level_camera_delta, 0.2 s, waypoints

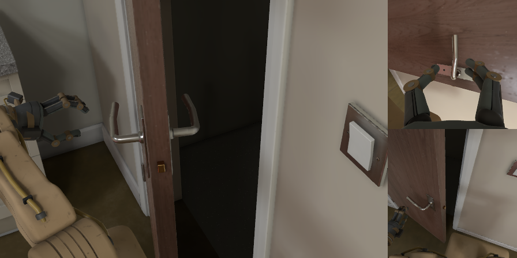R -245 660 843, 82 35 45, 31 -94 16, 45, tips 0 -30 122, 10 29 123, -10 29 123. Camera 1730, -2 63 77, 100 3 0

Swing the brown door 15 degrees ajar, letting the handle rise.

R498499499500500500502t500499500i500501500m500501500
